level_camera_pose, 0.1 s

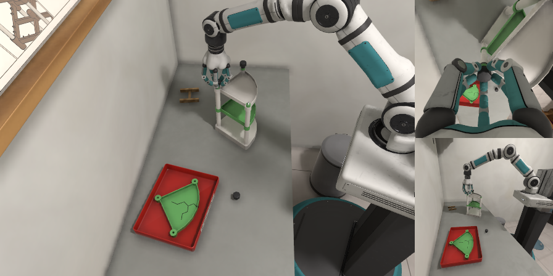R -2 816 981, 0 100 0, 49 0 -87, 29, tips 0 -22 147, 22 -7 147, 14 19 147, -14 18 147, -22 -7 147. Base. Camera 1110, -4 77 64, 100 5 0
R500704495500600500549500413029t500500500i500500500m500500500r500500500l500500500 B500500500

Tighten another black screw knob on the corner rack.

R500704495500600500538500408011t500503500i495502500m497496500r503496500l505502500
